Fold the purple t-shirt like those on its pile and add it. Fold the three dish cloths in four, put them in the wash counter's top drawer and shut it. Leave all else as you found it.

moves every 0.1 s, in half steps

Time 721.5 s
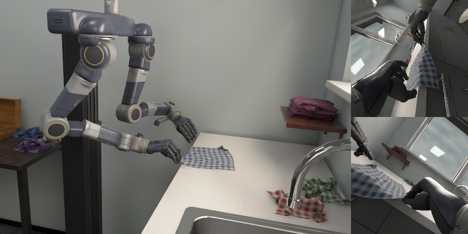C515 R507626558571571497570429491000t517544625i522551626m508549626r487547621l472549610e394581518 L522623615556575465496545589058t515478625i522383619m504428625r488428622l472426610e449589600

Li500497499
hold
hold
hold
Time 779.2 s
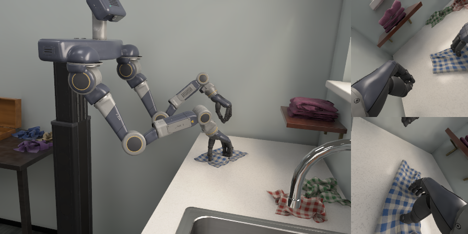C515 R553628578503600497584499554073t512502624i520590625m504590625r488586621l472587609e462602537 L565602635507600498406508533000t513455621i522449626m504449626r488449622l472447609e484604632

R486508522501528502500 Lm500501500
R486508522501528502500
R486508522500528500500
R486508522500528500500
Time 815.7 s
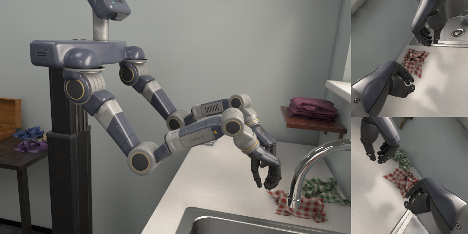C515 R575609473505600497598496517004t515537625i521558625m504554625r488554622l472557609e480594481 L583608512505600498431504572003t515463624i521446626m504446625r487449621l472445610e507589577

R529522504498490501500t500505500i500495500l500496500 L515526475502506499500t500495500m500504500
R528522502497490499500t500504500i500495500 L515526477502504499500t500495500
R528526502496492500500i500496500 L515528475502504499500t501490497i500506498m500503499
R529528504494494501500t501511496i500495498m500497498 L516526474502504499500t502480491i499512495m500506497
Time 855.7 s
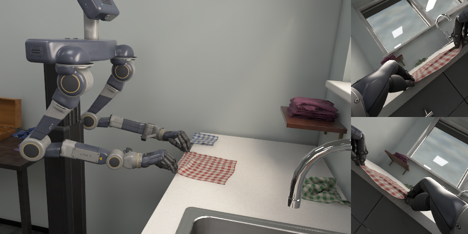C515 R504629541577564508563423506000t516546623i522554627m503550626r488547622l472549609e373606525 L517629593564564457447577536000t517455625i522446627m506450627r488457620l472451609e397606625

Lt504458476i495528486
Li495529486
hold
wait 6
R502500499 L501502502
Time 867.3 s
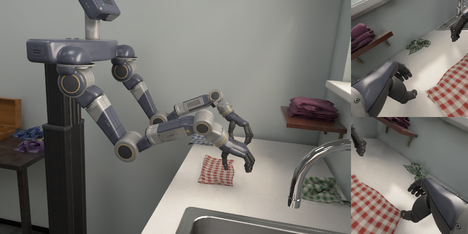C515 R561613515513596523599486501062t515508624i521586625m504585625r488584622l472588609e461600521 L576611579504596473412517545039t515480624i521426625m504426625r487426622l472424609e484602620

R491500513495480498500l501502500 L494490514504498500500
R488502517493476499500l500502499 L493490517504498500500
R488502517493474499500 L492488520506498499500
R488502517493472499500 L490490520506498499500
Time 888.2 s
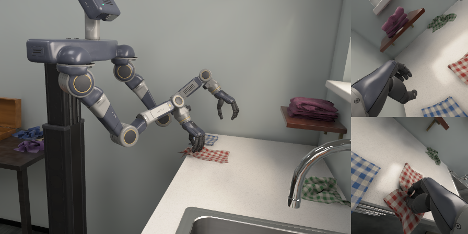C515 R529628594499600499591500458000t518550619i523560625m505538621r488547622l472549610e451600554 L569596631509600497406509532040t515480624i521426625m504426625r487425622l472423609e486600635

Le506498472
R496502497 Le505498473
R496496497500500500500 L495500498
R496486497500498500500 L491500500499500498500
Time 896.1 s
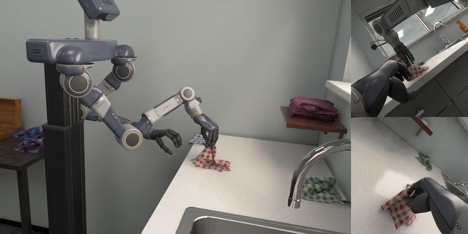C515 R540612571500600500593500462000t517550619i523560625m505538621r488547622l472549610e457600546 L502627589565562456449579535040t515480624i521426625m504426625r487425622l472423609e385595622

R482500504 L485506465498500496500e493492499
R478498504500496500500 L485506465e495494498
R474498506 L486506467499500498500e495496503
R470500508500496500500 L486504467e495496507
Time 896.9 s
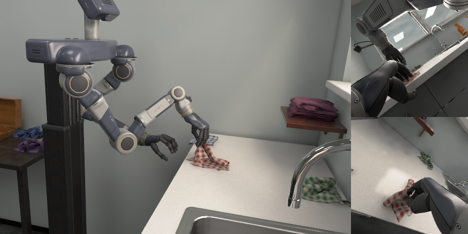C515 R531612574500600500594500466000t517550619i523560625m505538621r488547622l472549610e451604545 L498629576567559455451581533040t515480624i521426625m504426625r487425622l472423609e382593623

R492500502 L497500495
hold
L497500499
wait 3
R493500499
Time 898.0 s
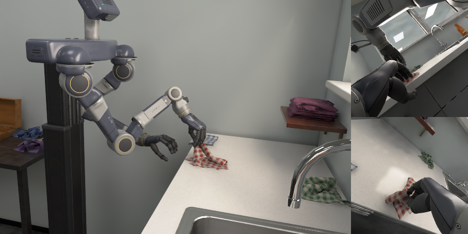C515 R527614575500600500594500467000t517550619i523560625m505538621r488547622l472549610e449606545 L498629576567559455451581533040t515480624i521426625m504426625r487425622l472423609e382593622

R478506504
R482504504498500501500
R486504503
hold
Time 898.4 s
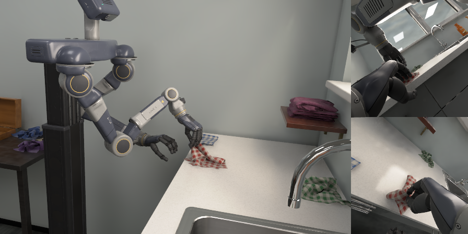C515 R523615576500600500594500467000t517550619i523560625m505538621r488547622l472549610e447607544 L498629576567559455451581533040t515480624i521426625m504426625r487425622l472423609e382593622

hold
hold
R492500502502500504500 L496500500
R487502504504500509500 L492500502
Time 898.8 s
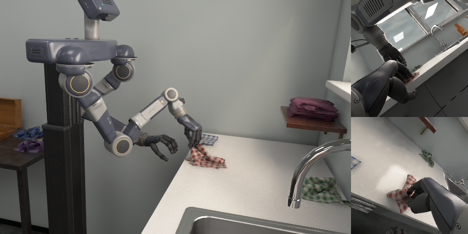C515 R523615576499600500594501467000t517550619i523560625m505538621r488547622l472549610e447607544 L498629576567559455451581533040t515480624i521426625m504426625r487425622l472423609e382593622

R484502503506500513500 L488502503
R481502503505500515500 L487502502499500498500
R479504503505500515500 L487502502
R480504505505500515500 L487502502e496496511
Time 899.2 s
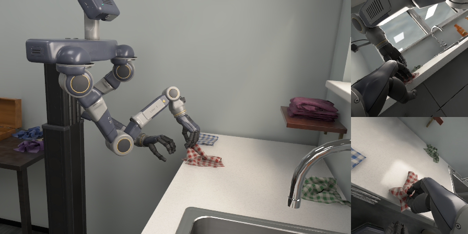C515 R519616577488599504594513467000t517550619i523560625m505538621r488547622l472549610e448606546 L496630576567559455452581533040t515480624i521426625m504426625r487425622l472423609e381591621

R482502504506500513500 L489502501
R485502505505500511500 L490502503
hold
hold
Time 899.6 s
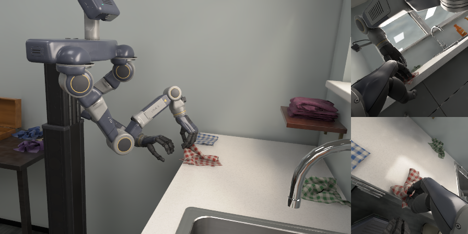C515 R516617578480598508592521468000t517550619i523560625m505538621r488547622l472549610e448605546 L494630577567559455452581533040t515480624i521426625m504426625r487425622l472423609e380590623

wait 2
Rt502520489i497480492
Rt501510495i497487495m500506502r499506501l499505500
R499500498t499488503i498500499m500521505r499513501l498513501
Rt498472506i499510500m500529507r499525502l500523500
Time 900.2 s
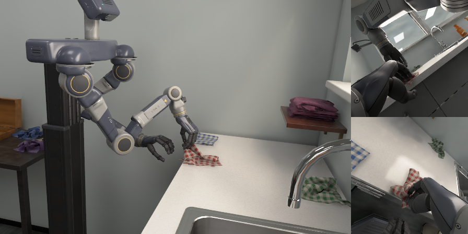C515 R516617578480598507592521468000t517547619i521561625m505547622r487557623l471558610e448605546 L494630577567559455452581533040t515480624i521426625m504426625r487425622l472423609e380590623

R498500496t498469506i500511500m499530506r500517499
Rr501510498
R499498498t500493500i500503500m499507499r501503498l501504499
R499498498497500499500
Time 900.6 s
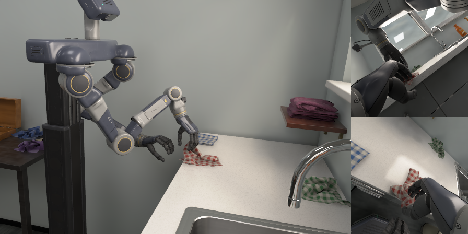C515 R516617577480598507592521468035t515521624i521572625m504571625r487571621l472573609e448605546 L494630577567559455452581533040t515480624i521426625m504426625r487425622l472423609e380590623

Rt500501500
R498498501500500500500
hold
hold
R497492499
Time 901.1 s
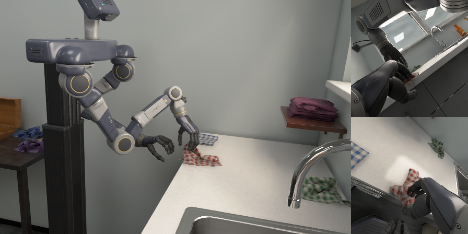C515 R516617578480598507592521468035t515522624i521572625m504572625r487572621l472574609e449605546 L494630577567559455452581533040t515480624i521426625m504426625r487425622l472423609e380590623

R497484499
R499474498
R500466496
R499462494499498498500
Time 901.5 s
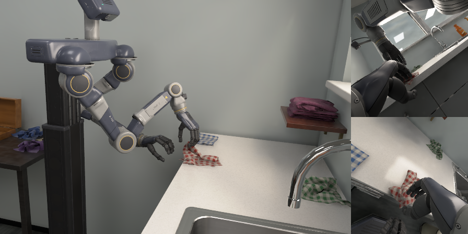C515 R517612577481598507592521468035t515522624i521572625m504572625r487572621l472574609e451603548 L494630577567559455452581533040t515480624i521426625m504426625r487425622l472423609e380590623

R498464492498496496500
R498464487499494494500
R497466481499492494500
R498466477498492496500
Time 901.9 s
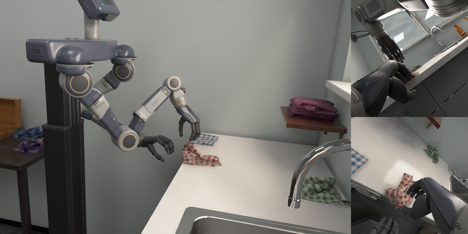C515 R517604574484599505594517471035t515522624i521572625m504572625r487572621l472574609e453602547 L494630577567559455452581533040t515480624i521426625m504426625r487425622l472423609e380590623

R499470476498492496500
R499476480498494496500
R497484486498496496500
R497492490
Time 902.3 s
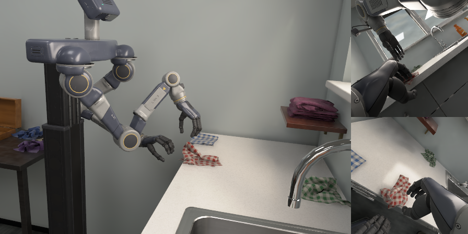C515 R517599570486599503596514475035t515522624i521572625m504572625r487572621l472574609e455601546 L494630577567559455452581533040t515480624i521426625m504426625r487425622l472423609e380590623

hold
hold
hold
L504502498497502499500t500495500i500504500m500505500r500505500l500506500
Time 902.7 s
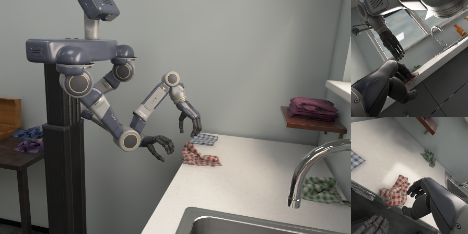C515 R517599569486599503596514476035t515522624i521572625m504572625r487572621l472574609e455601546 L494630577567558454452581533039t515480624i521426625m504426625r487425622l472424609e380590623

L511504499496502495500
L518508500494500492500m500505500r500505500
L524512499493498490500t500501500i500499500m500501500
L528510498493500490500t500494499i500502500m500502499
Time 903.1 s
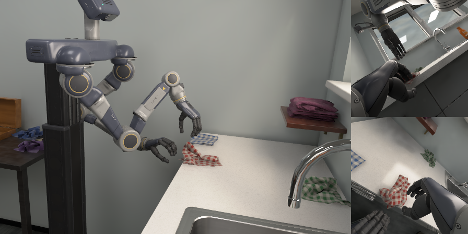C515 R517599569486599503596514476035t515522624i521572625m504572625r487572621l472574609e455601546 L499632577570552452457585529031t515476624i521429625m504431625r487431622l472429609e385595621

L527508496492500488500t500499500m500501500
L528504493493500490500t500495499m500502500
L527502491496500493500t501488497i500506499m500504499
L527500491t500499500i501500500m500501500
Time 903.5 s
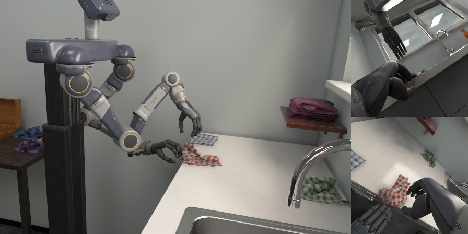C515 R517599569486599503596514476035t515522624i521572625m504572625r487572621l472574609e455601546 L506633575573545449462589526018t516467622i521434624m504434624r487431622l472429609e391601619

L527502491498500496500t500505502i500499501m500498501
L521500492m500497501
L512500492499500498500
L505500496t500502500
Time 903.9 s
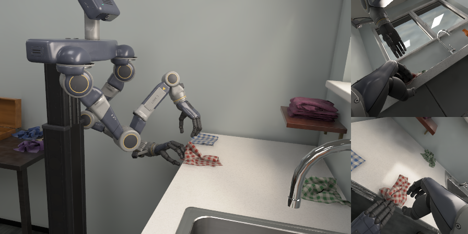C515 R517599569486599503596514476035t515522624i521572625m504572625r487572621l472574609e455601546 L510633573574544449464590525028t515474625i521431626m504432625r487431622l472429609e396604618

hold
L498498501
hold
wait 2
Lt500495500i500506500m500505500r500505500l501505500
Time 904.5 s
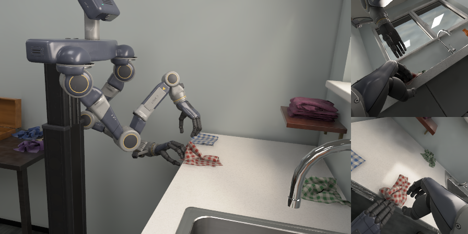C515 R517599569486599503596514476035t515522624i521572625m504572625r487572621l472574609e455601546 L510633574574544449464590525028t515475624i521432626m504432625r487432622l472429609e396604618

hold
Lt500495500i500506500m500505500r500505500l500505500
Lt500495500i500506500m500506500r500505500l500505500
Lt500496500i500506500m500505500r500505500l500505500
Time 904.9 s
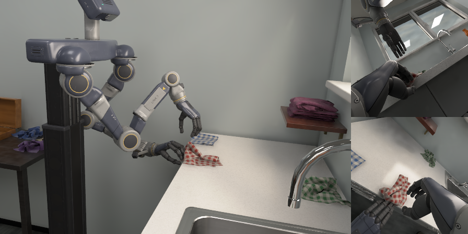C515 R517599569486599503596514476035t515522624i521572625m504572625r487572621l472574609e455601546 L510633574574544449464590525014t515468625i521440626m504438626r487439622l472437609e396604618

Lt500496500i500507500m500506500r500505500l500505500
L499500498t500495500i500507499m500507499r500505500l500505500
Lt500495500i500507499m500507499r500506500l500505500
Lt500495500i500506500m500502499r500506500l500505500
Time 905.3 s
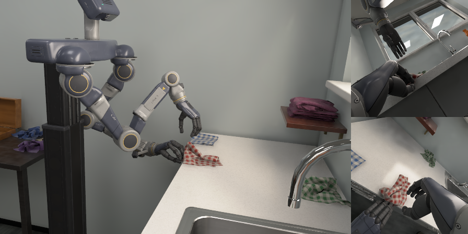C515 R517599569487599503596514476035t515522624i521572625m504572625r487572621l472574609e455601546 L510632573574543449464590525003t515463625i521448625m504442627r487443623l472443609e396604618

Lt500495500i500505500r501507499l500505500
Lt500494500i500505499r501503499l500505500
L500506500t500492499l500505500
Lt500493499i500504499m500501500r500504498l500504500
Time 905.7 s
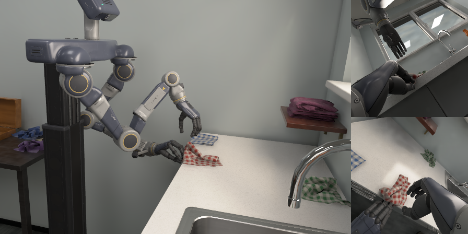C515 R517599569486599503596514476035t515522624i521572625m504572625r487572621l472574609e455601546 L510632574574543449465590525002t515462626i521449626m504442626r487443623l472449609e396604618

Lt502480493i499512496m500506498r501505498
Lt504466483i498520491m501510495r501507497
Lt506457475i496525487m501513494r501508497
Lr501506497
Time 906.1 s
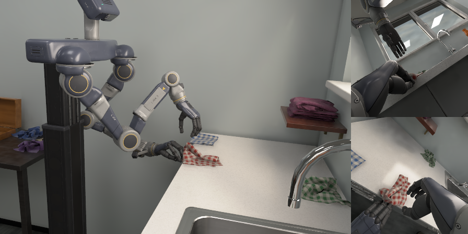C515 R517599569486599503596514476035t515522624i521572625m504572625r487572621l472574609e455601546 L510633573574544449464590525000t513453623i521453625m504446624r488450620l472451609e396604618

L504498498t507464478m500509496r500503499e504504509
Lt508467480
L501496497i497519490
L502496499
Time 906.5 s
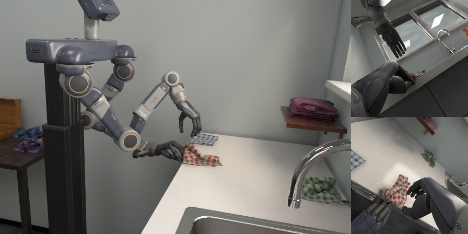C515 R517599570487599503596514476035t515522624i521572625m504572625r487572621l472574609e455601546 L511633573574544449464590525000t512450622i521454624m503446624r488451619l472451609e396605619

L504496498r500501500
L504496498
L504496498
L505496497
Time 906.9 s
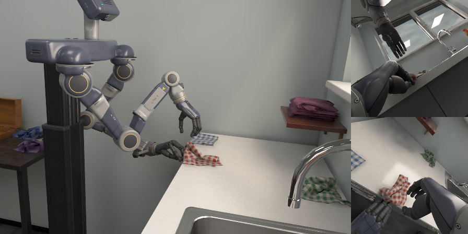C515 R517599570487599503596514476035t515522624i521572625m504572625r487572621l472574609e455601546 L511632573574544449464590525000t512450622i521454624m503446624r488452619l472451609e396605619

L505494497r500501500
L505494497
L505494497
L505494497
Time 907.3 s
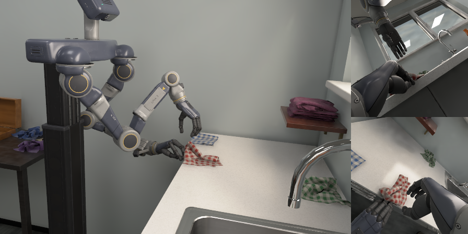C515 R517599569486599503596514476035t515522624i521572625m504572625r487572621l472574609e455601546 L512631573574544449464590525000t512450622i521454624m503446624r488455619l472451609e396605620

hold
L500496500r500499501
hold
hold
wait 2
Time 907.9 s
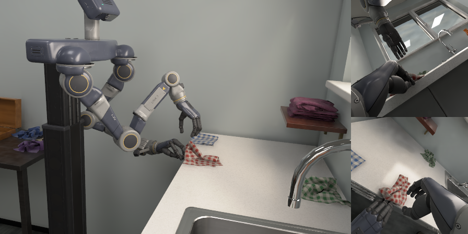C515 R517599569486599503596514476035t515522624i521572625m504572625r487572621l472574609e455601546 L512630573574544449464590525000t512450622i521455624m503446624r489456618l472451609e396605620

R497496495501500497500 L497498499
R494494487501498497500
R489490474500494496500 L497496499
R486488462498492492500 L497494499501500502500
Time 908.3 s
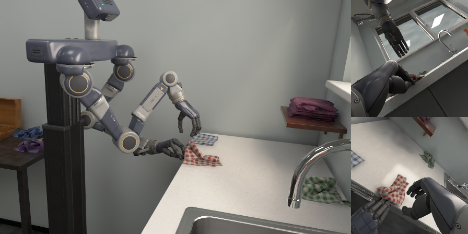C515 R516597566489599503597511478035t515522624i521572625m504572625r487572621l472574609e454602544 L512630573574544449463590525000t512450622i521455624m503446624r488455619l472451609e396605620

R483486452497492490500 L496492497
R484484450497490490500 L495490498503500501500
R483486448497488490500 L496486500504500503500
R483488448499488489500 L498484501
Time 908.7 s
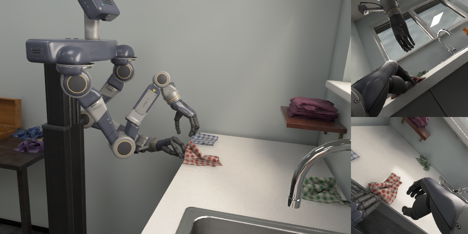C515 R513594555497600501599503486035t515522624i521572625m504572625r487572621l472574609e451606539 L511628573573546450462589526000t512450622i521455624m503446624r488454619l472451609e395604620

R482490449498490487500 L500482500501500502500
R482492449499488485500 L500480500502500504500
R482492449500486482500 L500476500504502503500
R481492447500486482500 L500470500504502503500
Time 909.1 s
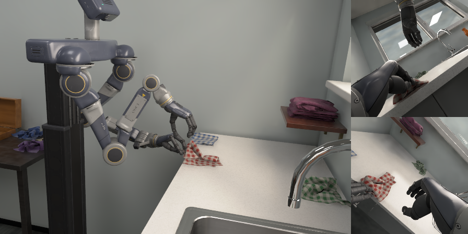C515 R510593543509600501599491496035t515522624i521572625m504572625r487572621l472574609e445610533 L512623573572549450460587528000t512450622i521455624m503446624r488454619l472451609e394603623

R481494447498486483500 L505462502502502504500
R482494449498486483500 L505458502502502504500
R483494452498486483500 L504458500504502503500e510506538
R485496456499488485500 L504464500504502503500
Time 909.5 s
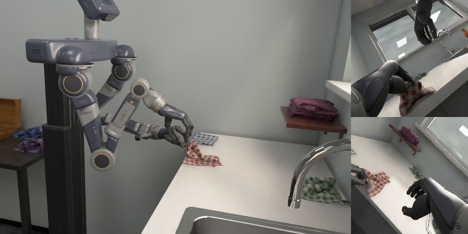C515 R508591532522598502597478507035t515522624i521572625m504572625r487572621l472574609e436614528 L513615573569552450458585531000t512450622i521455624m503446624r488454619l472451609e395604629

R489498468501492488500 L504472500501502502500
R491500482501496493500 L503480501
R495500494 L501490502
hold
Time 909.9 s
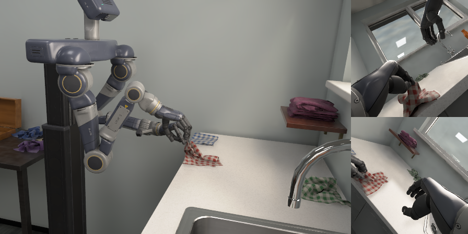C515 R507591528526596503596474509035t515522624i521572625m504572625r487572621l472574609e432616526 L514611573569553450458585531000t512450622i521455624m503446624r488454619l472451609e397605633

hold
hold
R497498499
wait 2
L496502502
